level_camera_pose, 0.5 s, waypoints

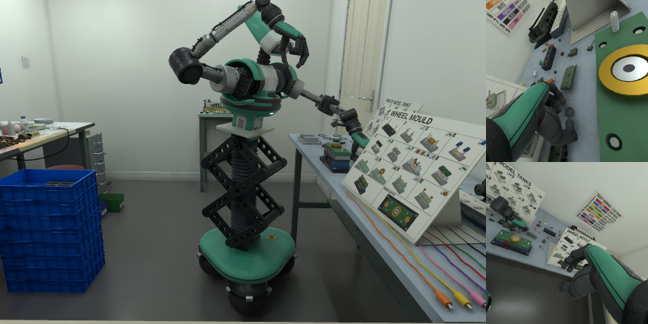R 167 -39 1137, 1 100 0, 97 -1 -25, 24, tips 15 27 125, 23 66 126, 6 67 125, -10 40 66, -21 39 59. L 512 360 1328, 1 100 1, -51 0 86, 21, tips 17 -22 107, 17 -72 108, 6 -44 74, -10 -40 66, -21 -39 59. Base. Camera 1164, 0 26 97, 100 -2 0
R542490534501600500597499475024t500500500i500500500m500500500r500500500l500500500 L628590582501600501449500586021t500500500i500500500m500500500r500500500l500500500 B500500500

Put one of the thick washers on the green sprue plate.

R542490534500600500597500475024t500499500m500499500 L628591582501600500449500586014t501495500i501505500r500500499
